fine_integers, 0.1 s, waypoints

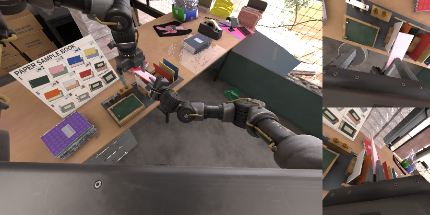R 602 68 926, 84 48 -23, 43 -36 83, 4. L 563 142 989, 0 1 -100, 76 -65 -1, 110. Base. Camera 119 1 1428, 52 1 -85, 2 -100 0
60183,6816,92568,16225,15629,17260,358,56259,14197,98928,-28428,-13168,20,11000,0,0,0

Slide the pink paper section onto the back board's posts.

55842,12041,91150,10318,15781,15977,0,56213,13774,96193,-28274,-13602,17,11000,-1,0,-1
